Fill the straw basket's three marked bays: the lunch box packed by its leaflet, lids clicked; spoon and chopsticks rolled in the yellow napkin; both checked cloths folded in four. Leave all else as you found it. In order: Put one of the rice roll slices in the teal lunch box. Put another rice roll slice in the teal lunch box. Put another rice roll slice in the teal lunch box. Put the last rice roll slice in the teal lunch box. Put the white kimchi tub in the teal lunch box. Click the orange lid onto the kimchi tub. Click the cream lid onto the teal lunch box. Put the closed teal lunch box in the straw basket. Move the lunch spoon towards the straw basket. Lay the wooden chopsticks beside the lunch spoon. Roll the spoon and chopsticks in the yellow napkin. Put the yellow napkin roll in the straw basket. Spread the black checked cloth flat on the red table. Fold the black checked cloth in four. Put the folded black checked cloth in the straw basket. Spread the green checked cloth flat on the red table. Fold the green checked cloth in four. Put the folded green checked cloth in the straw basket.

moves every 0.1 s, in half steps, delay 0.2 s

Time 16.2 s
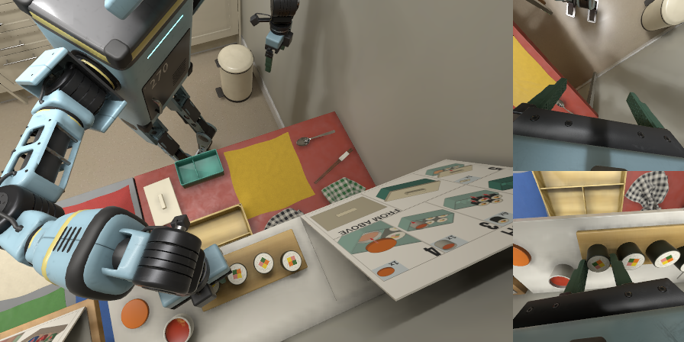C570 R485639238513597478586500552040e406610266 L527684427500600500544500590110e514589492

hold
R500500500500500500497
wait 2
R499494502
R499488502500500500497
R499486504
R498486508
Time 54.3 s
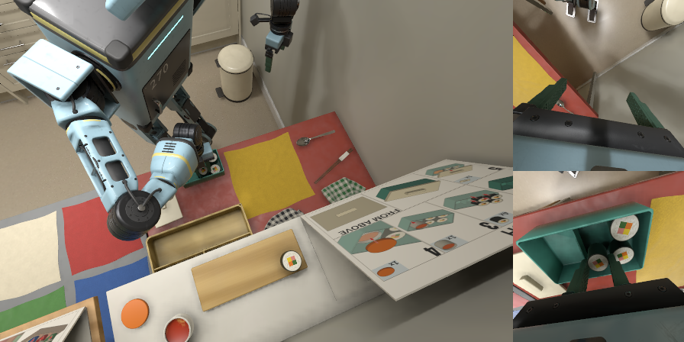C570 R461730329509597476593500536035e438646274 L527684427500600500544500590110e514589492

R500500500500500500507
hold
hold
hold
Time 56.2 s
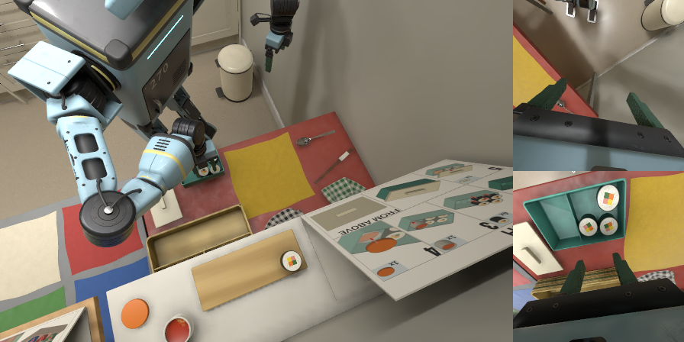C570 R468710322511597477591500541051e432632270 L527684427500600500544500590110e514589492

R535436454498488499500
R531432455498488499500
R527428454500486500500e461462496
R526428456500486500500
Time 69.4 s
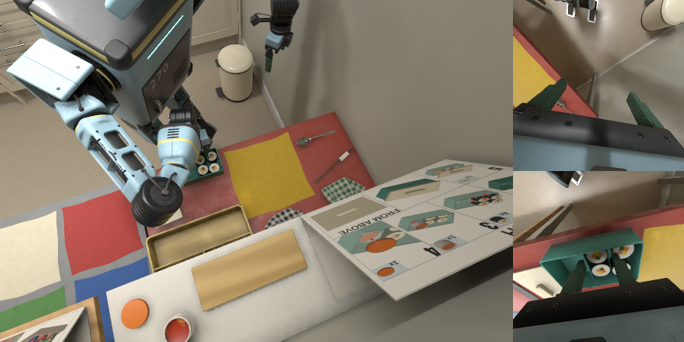C570 R457727341509597476593500536048e449647282 L527684427500600500544500590110e514589492

R521472479500500500504
R525472474
R524474476
R515484486
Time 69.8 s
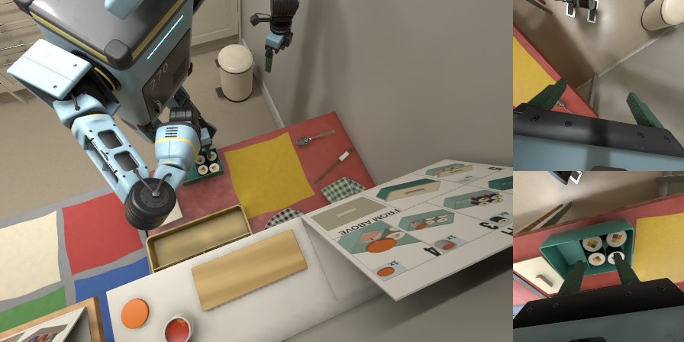C570 R460721338509597476593500536054e447641279 L527684427500600500544500590110e514589492

hold
hold
hold
R509474469500500500503e471466478
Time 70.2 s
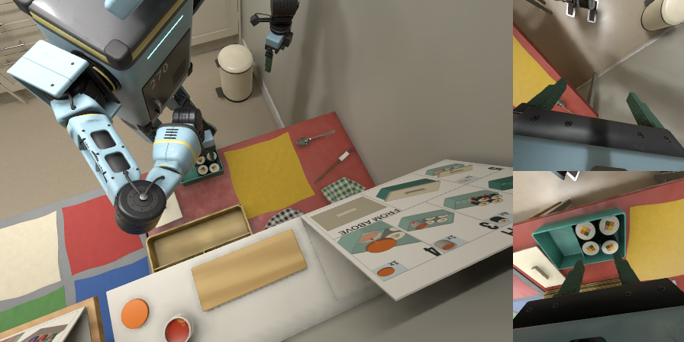C570 R463717335509597476593500536054e444637277 L527684427500600500544500590110e514589492

R518448436500500500507e435442459
R521438425e419442456
R521440427500500500503e419452463
R522440427e422458469
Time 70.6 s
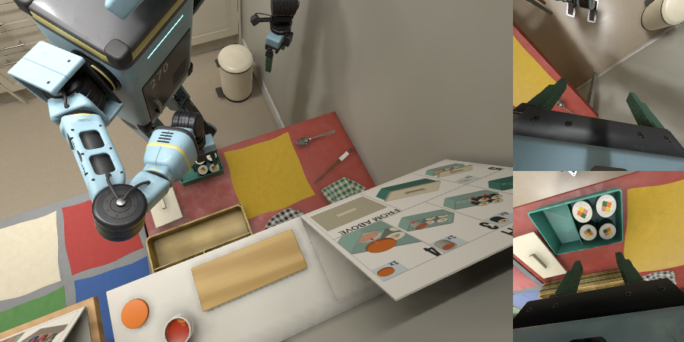C570 R466710326509597476593500536061e438631273 L527684427500600499544500590110e514589492

R521438427e425466477
R511434430e424470481
R499430435500500500503e424476487
R494426438
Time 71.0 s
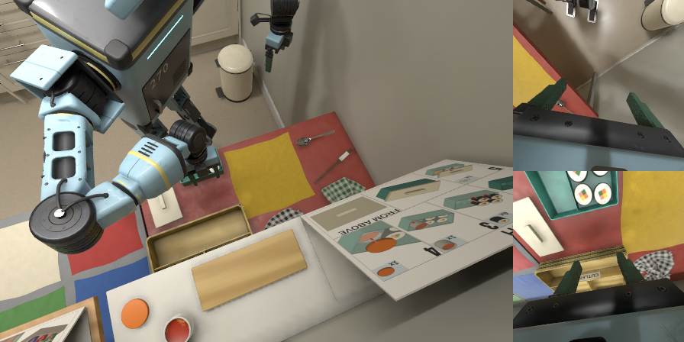C570 R470696310509597476593500536064e420622266 L527684427500600500544500590110e514589492

R494430438
R497428436
R496428438497500501503
R494428438
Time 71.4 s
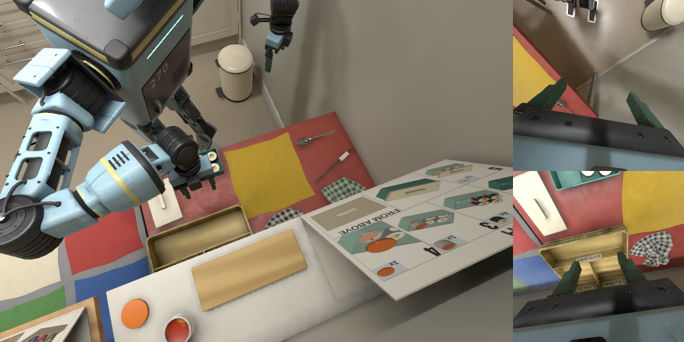C570 R469680296510597477593499536067e403618264 L527684427500600500544500590110e514589492

R494428438
R493430441
R492436445e474488502
R491438447
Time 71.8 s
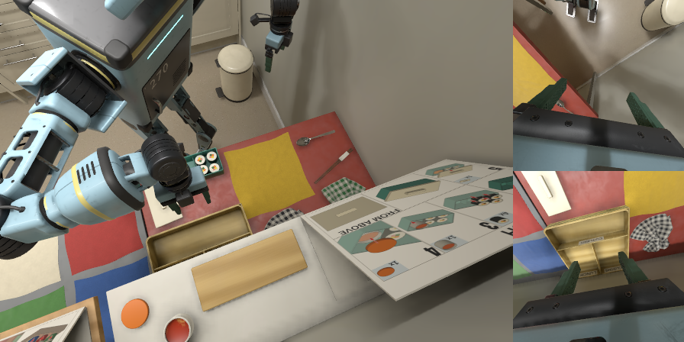C570 R467663282509597476593500536070e393617264 L527684427500600500544500590110e514589492

R491436447
R491438447
R491434447498500499503
R491434449
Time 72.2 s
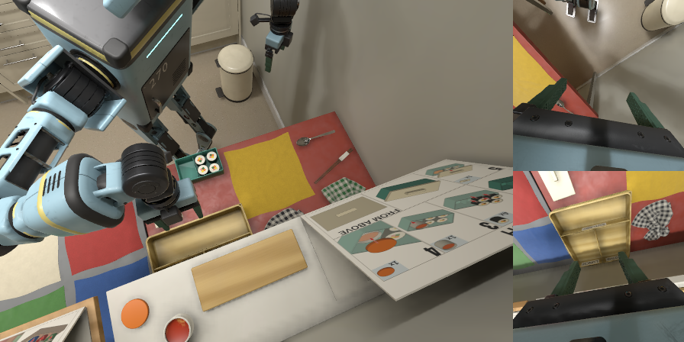C570 R465649270509597476593500536070e388615264 L527684427500600500544500590110e514589492

R493440448
R499464441
R506488433
R509498431e508492502
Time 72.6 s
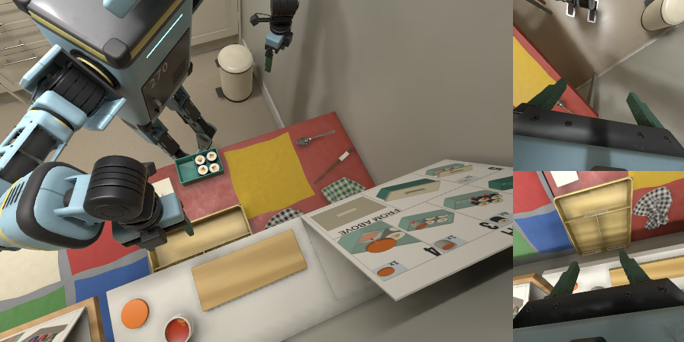C570 R463636259510597476593500537073e387613265 L527684427500600500544500590110e514589492

R511498432
R511496432
R511496432
R509498431
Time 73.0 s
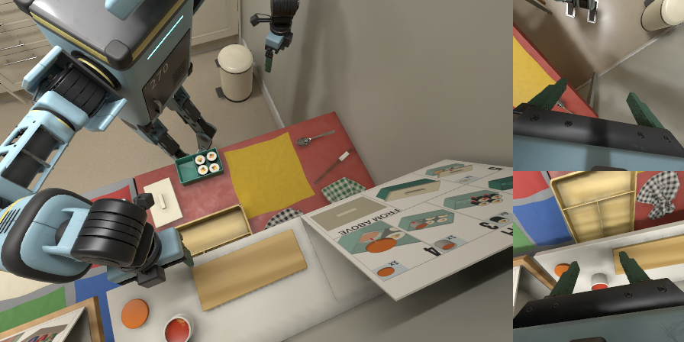C570 R465635243509597476593500536073e389612265 L527684427500600500544500590110e514589492

R510498434
R510500449
R509502465
R509502471
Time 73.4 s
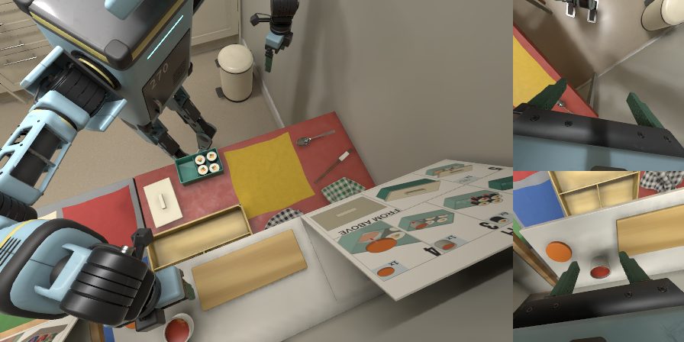C570 R467634229510597476593500536073e394610265 L527684427500600500544500590110e514589492

R509504471
R509504471
R506502473
R505502485
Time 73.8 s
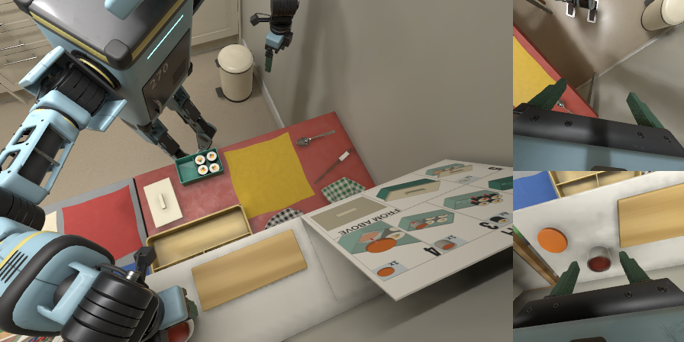C570 R469635222509597476593500536073e398610265 L527684427500600500544500590110e514589492

hold
R500500500
hold
R499500497500502500497
R501506496
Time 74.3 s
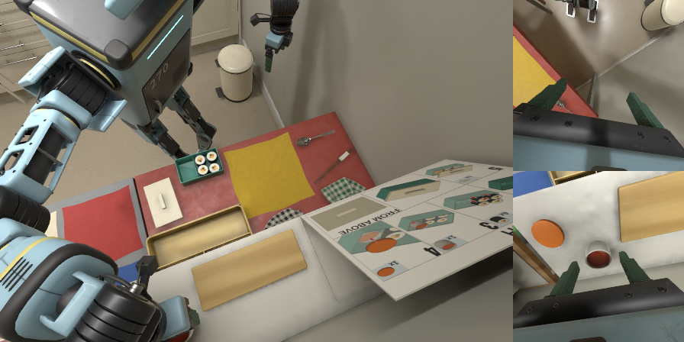C570 R470635219510597476593500537073e400609265 L527684427500600500544500590110e514589492

R502512492500500500497
R503514490
R503514490500500500497
R502516494
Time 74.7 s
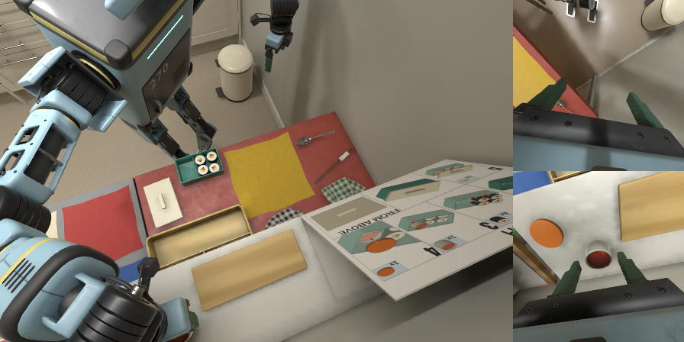C570 R470637218509597476593500536067e400610265 L527684427500600500544500590110e514589492

R501518496
R501520498
R501518498
R501512498
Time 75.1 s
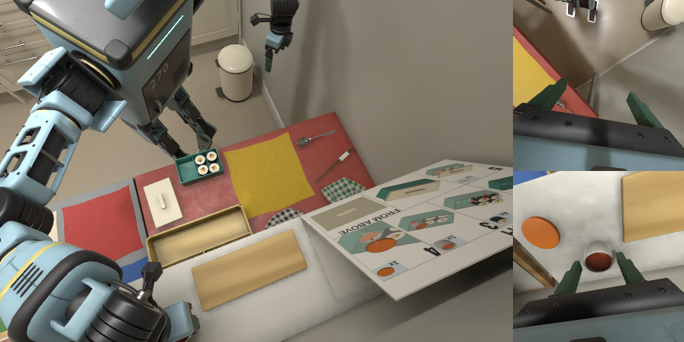C570 R470640217509597476593500536064e401611265 L527684427500600500544500590110e514589492

R500504500500500500497
R500500500500500500497
hold
hold
